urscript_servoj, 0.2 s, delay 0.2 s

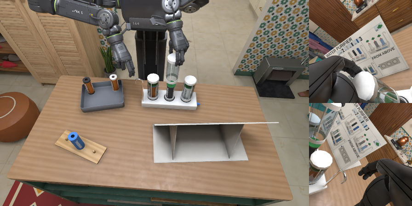R joints 111 45 -104 128 72 -58 56, 447 -62 248, 0 0 -100, 82 57 0, 70, tips 13 -2 105, 20 80 106, 6 80 106, -8 34 55, -18 33 50. L joints 147 32 -130 133 88 -73 117, 424 139 294, 0 0 -100, -89 -45 0, 49, tips 13 -6 104, 20 -68 105, 5 -67 105, -8 -36 47, -18 -35 43. Torso joints 741. Base. Camera 1012 85 775, -59 -3 -80, -6 100 2
servoj([1.9381, 0.7854, -1.8144, 2.2303, 1.2586, -1.0141, 0.9759]) # right
rq_move(34) # right
set_thumb([0.013, -0.002, 0.105]) # right
set_index([0.020, 0.080, 0.106]) # right
set_middle([0.006, 0.080, 0.106]) # right
set_ring([-0.008, 0.034, 0.055]) # right
set_little([-0.018, 0.033, 0.050]) # right
servoj([2.5633, 0.5503, -2.2632, 2.3162, 1.5390, -1.2742, 2.0373]) # left
rq_move(99) # left
set_thumb([0.013, -0.006, 0.104]) # left
set_index([0.020, -0.068, 0.105]) # left
set_middle([0.005, -0.067, 0.105]) # left
set_ring([-0.008, -0.036, 0.047]) # left
set_little([-0.018, -0.035, 0.043]) # left
set_torso([0.741])
set_base([0.000, 0.000, 0.0000])

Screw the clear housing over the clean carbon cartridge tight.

servoj([1.9382, 0.7836, -1.8138, 2.2289, 1.2592, -1.0143, 0.9762]) # right
rq_move(33) # right
set_thumb([0.013, -0.003, 0.105]) # right
set_middle([0.006, 0.080, 0.105]) # right
set_ring([-0.008, 0.034, 0.056]) # right
servoj([2.5317, 0.5435, -2.2834, 2.3326, 1.4901, -1.2608, 2.0789]) # left
rq_move(145) # left
set_thumb([0.015, -0.040, 0.097]) # left
set_index([0.018, -0.051, 0.102]) # left
set_middle([0.005, -0.052, 0.101]) # left
set_ring([-0.008, -0.036, 0.046]) # left
set_base([0.000, 0.000, 0.0003])
